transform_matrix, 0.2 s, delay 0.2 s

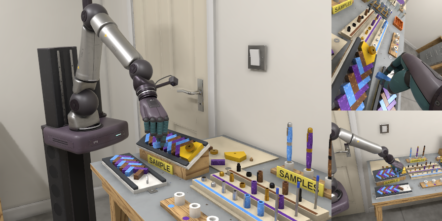R 556 -91 967, 0 0 -100, 88 -48 0, 3, tips 16 33 124, 16 57 126, 7 45 63, -11 43 56, -22 41 51. Base. Camera 1246 -856 1295, -64 74 -22, 76 65 -4
matrix: 0.477 0.879 -0.003 0.556 0.879 -0.477 0.004 -0.091 0.002 -0.004 -1.000 0.967; gripper: 0.003; thumb: 0.016 0.033 0.124; index: 0.016 0.057 0.126; middle: 0.007 0.045 0.063; ring: -0.011 0.043 0.056; little: -0.022 0.041 0.051
base: 0.000 0.000 0.000

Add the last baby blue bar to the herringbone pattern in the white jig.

matrix: 0.760 0.650 0.002 0.563 0.650 -0.760 0.002 -0.132 0.003 -0.001 -1.000 0.942; gripper: 0.000; thumb: 0.016 0.045 0.120; index: 0.018 0.045 0.121; middle: 0.006 0.045 0.063; ring: -0.010 0.043 0.056; little: -0.021 0.041 0.051
